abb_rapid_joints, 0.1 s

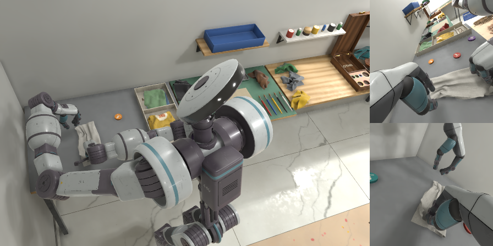R joints 56 -2 -80 89 -1 -99 90, 555 265 21, 5 -1 -100, 97 -22 5, 0, tips 20 53 153, 32 62 155, 5 59 153. L joints 61 38 -39 74 82 -82 -67, 750 280 107, -1 6 -100, -11 99 6, 22, tips 21 -37 153, 30 -79 155, 6 -79 154. Torso joints 524. Base. Camera -381 511 1531, 45 -42 -78, -58 -81 10
T_ROB_R: MoveAbsJ [56.1,-1.5,-79.9,89.2,-1.0,-98.7,90.0], vmax, fine, tool0;
T_ROB_R: g_MoveTo 0.0;
T_ROB_R: Set_thumb [20.3,53.4,152.6];
T_ROB_R: Set_index [31.7,62.3,154.8];
T_ROB_R: Set_middle [5.1,58.5,153.3];
T_ROB_L: MoveAbsJ [60.7,38.1,-38.6,73.6,82.4,-82.1,-66.6], vmax, fine, tool0;
T_ROB_L: g_MoveTo 22.2;
T_ROB_L: Set_thumb [21.4,-36.7,153.3];
T_ROB_L: Set_index [30.1,-79.4,154.8];
T_ROB_L: Set_middle [5.9,-79.2,154.4];
Set_torso [523.5];
Set_base [0.0,0.0,0.0];

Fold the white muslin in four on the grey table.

T_ROB_R: MoveAbsJ [56.7,-1.2,-79.1,90.0,0.0,-98.5,88.7], vmax, fine, tool0;
T_ROB_R: g_MoveTo 7.8;
T_ROB_R: Set_thumb [21.3,38.4,152.6];
T_ROB_R: Set_index [30.7,79.3,155.8];
T_ROB_R: Set_middle [5.1,83.5,157.3];
T_ROB_L: g_MoveTo 22.4;
T_ROB_L: Set_thumb [21.5,-36.5,153.7];
T_ROB_L: Set_index [29.7,-79.6,154.8];
T_ROB_L: Set_middle [6.0,-79.5,154.6];
Set_base [-0.1,0.1,0.0];
